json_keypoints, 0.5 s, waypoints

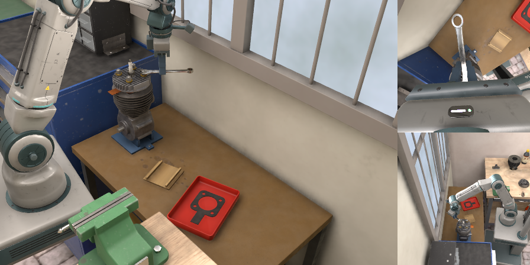R 536 155 278, 1 2 -100, -49 -87 -2, 13. Base. Camera -39 -881 943, 45 65 -61, 83 -56 2
{"arm": {"points": [534.8, 152.8, 398.0, 543.5, 169.8, 278.4, 527.5, 141.1, 277.7]}, "base": [0.0, 0.0, 0.000]}

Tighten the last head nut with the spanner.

{"arm": {"points": [510.1, 127.3, 397.9, 518.4, 133.2, 278.0, 501.1, 123.0, 277.9]}, "base": [-0.1, 0.0, 0.000]}
